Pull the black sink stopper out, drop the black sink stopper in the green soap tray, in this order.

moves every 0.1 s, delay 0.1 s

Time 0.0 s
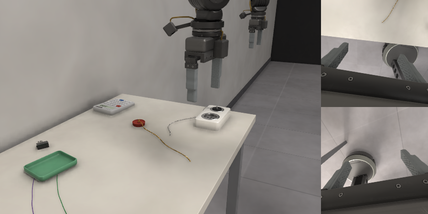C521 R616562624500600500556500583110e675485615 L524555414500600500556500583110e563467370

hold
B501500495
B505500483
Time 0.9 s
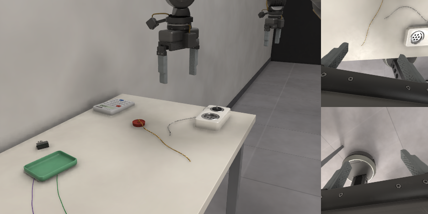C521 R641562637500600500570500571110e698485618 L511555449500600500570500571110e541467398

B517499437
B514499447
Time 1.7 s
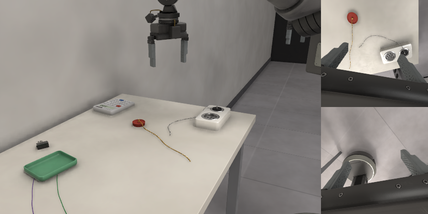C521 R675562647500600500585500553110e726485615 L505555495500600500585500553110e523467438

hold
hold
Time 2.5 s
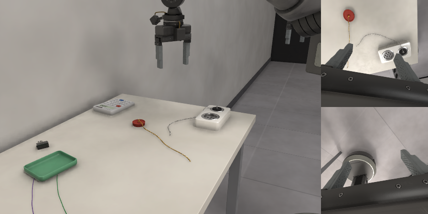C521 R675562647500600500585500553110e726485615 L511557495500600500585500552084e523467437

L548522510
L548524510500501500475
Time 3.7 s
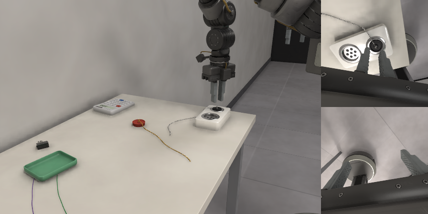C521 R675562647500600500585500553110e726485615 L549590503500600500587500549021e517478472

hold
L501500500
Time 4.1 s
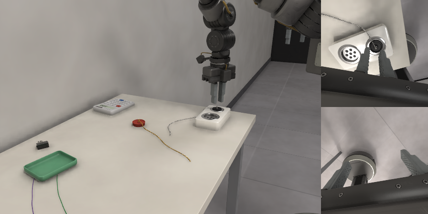C521 R675562647500600500585500553110e726485615 L549592502500600500587500548021e516479473

L500510503e498510507
L501514504499500500500e497514511
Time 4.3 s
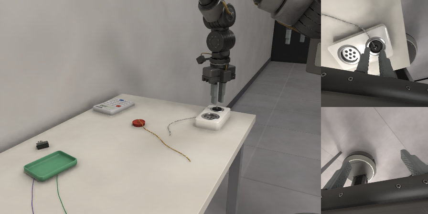C521 R675562647500600500585500553110e726485615 L549592503500600500587500548021e516479473

L501514503e497513510
L500510501
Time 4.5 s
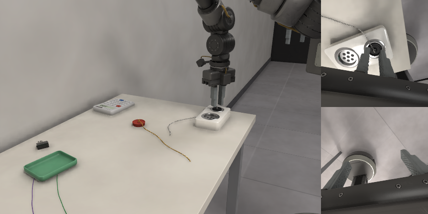C521 R675562647500600500585500553110e726485615 L550595504500600500588500548021e516482475

hold
hold
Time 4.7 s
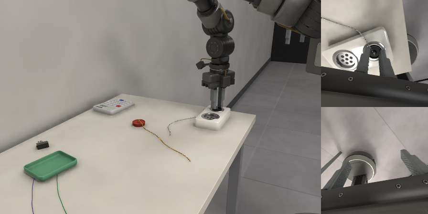C521 R675562647500600500585500553110e726485615 L549597504500600499588500548021e515484477

hold
L500500500500500500480
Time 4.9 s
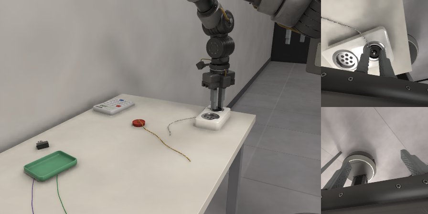C521 R675562647500600500585500553110e726485615 L549597504500600499588500548021e515484477

hold
hold
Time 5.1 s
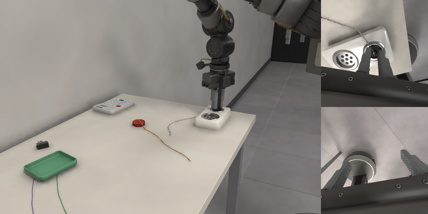C521 R675562647500600500585500553110e726485615 L549597504500600499588500548010e515484477

hold
hold
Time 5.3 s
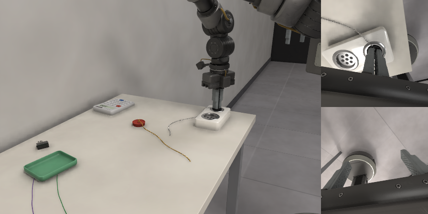C521 R675562647500600500585500553110e726485615 L549597504500600499588500548004e515484477

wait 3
L500496499
L500492500
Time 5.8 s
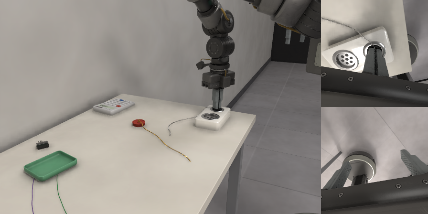C521 R675562647500600500585500553110e726485615 L549597504500600499588500548004e515484477

L501487500
L501484500
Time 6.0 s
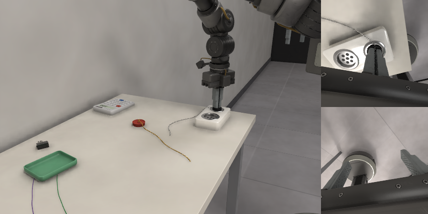C521 R675562647500600500585500553110e726485615 L549596504500600499588500548003e515483476

L500482500
L500483500
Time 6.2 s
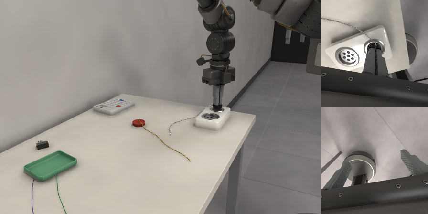C521 R675562647500600500585500553110e726485615 L550594504500600500587500548003e516480475

L500489500
hold
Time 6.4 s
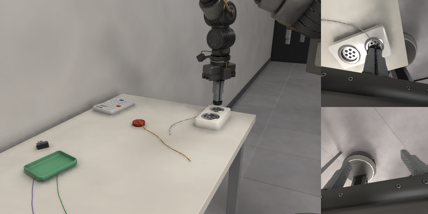C521 R675562647500600500585500553110e726485615 L549590504500600500588500548003e517477474

hold
hold
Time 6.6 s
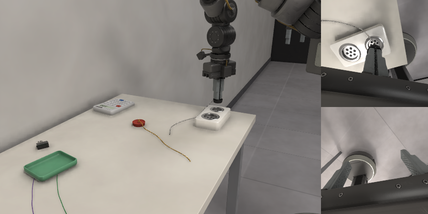C521 R675562647500600500585500553110e726485615 L550588504500600499588500548003e517476473

hold
hold
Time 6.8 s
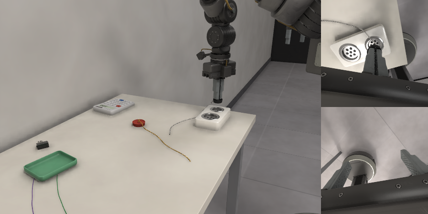C521 R675562647500600500585500553110e726485615 L550588504500600499588500548003e517476473

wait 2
L499498500
L496487499500498501500
L491475499501497502500
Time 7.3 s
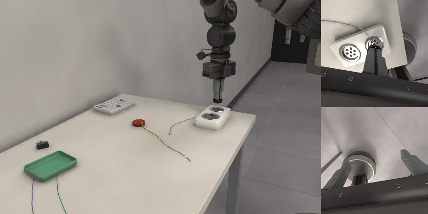C521 R675562647500600500585500553110e726485615 L550588504500600499588500548003e517476473

L485460497501496503500
L480450495500496503500
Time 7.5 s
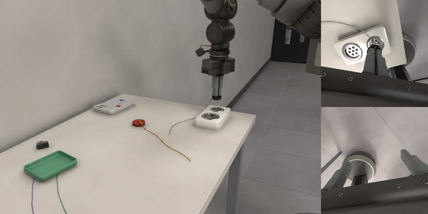C521 R675562647500600500585500553110e726485615 L548584504499600500586501550003e518473470

L476446493500495503500
L474447491499495504500e515477456
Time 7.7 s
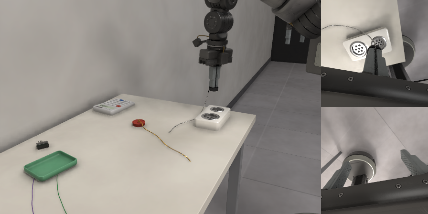C521 R675562647500600500585500553110e726485615 L544574503497600501585502553003e521466461

L471449489499495504500e514483456
L468450486500496504500e516486458
